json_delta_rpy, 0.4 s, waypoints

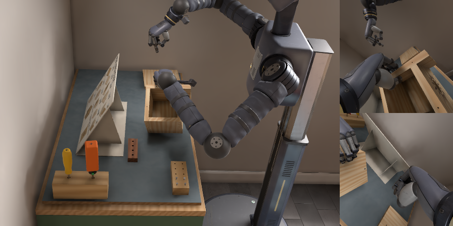R 534 -182 309, 1 0 -100, 91 42 0, 0, tips 21 44 80, 17 47 124, 6 44 74, -10 40 66, -22 38 60. L 477 12 226, 6 -42 -90, -9 90 -43, 14, tips 16 -35 123, 21 -63 125, 5 -64 125, -12 -63 122, -28 -59 109. Base. Camera 442 1512 1093, 0 -83 -55, -100 -6 8

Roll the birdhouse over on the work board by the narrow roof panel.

{"right": {"position": {"x": 3.1, "y": 1.2, "z": -1.1}, "rotation": {"roll": 0.0, "pitch": 0.2, "yaw": 0.0}, "thumb": {"thumb_x": 0.0, "thumb_y": 0.1, "thumb_z": -0.3}, "index": {"index_x": -0.2, "index_y": 0.0, "index_z": 0.3}, "middle": {"middle_x": 0.0, "middle_y": -0.3, "middle_z": 0.8}, "ring": {"ring_x": 0.0, "ring_y": 0.1, "ring_z": 0.0}, "little": {"little_x": 0.1, "little_y": 0.0, "little_z": -0.1}}, "left": {"position": {"x": 7.9, "y": -32.7, "z": -27.5}, "rotation": {"roll": 9.8, "pitch": 2.4, "yaw": 0.8}, "grip": 0.00, "thumb": {"thumb_x": 0.7, "thumb_y": -15.6, "thumb_z": -6.0}, "index": {"index_x": -1.1, "index_y": 13.2, "index_z": -4.6}, "middle": {"middle_x": -0.7, "middle_y": 7.0, "middle_z": -2.3}, "ring": {"ring_x": 0.5, "ring_y": 6.9, "ring_z": -2.0}, "little": {"little_x": -0.3, "little_y": 1.0, "little_z": -0.8}}}
